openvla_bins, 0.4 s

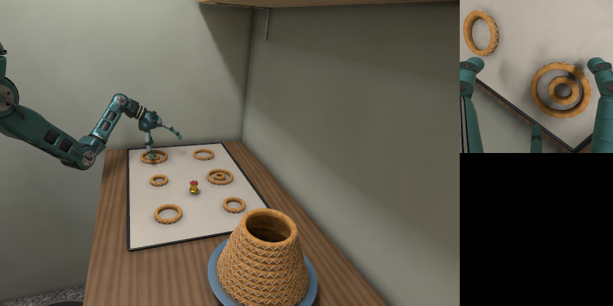R -305 -36 1220, 30 81 50, -92 39 -8, 148, tips 0 -89 150, 76 44 150, -77 44 150. Base. Camera 583, 7 -90 -43

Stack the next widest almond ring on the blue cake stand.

127 143 135 128 128 128 255 128 133 131 125 126 129 131 126 130 128 128 128
